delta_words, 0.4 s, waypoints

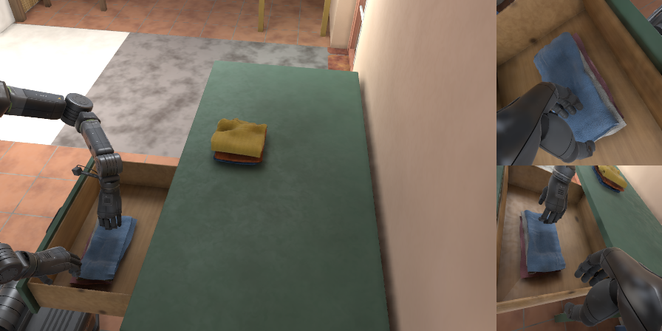R -495 1036 663, -7 100 6, 67 0 74, 43, tips 15 18 125, 21 76 125, 4 75 125, -12 75 122, -27 78 110. L -460 1165 984, -10 92 37, 3 -37 93, 52, tips 15 -13 124, 21 -80 125, 4 -81 125, -13 -81 122, -27 -83 109. Base. Camera 1878, 1 68 73, 100 -2 0

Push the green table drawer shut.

R right 0 close 1t500500500i500500500m500500500l500500499 L left 9 up 37 away 18 tipnear 16 ccw 9 tipleft 1t500500500i500499501m500500500r500500499l500501500 B500500500
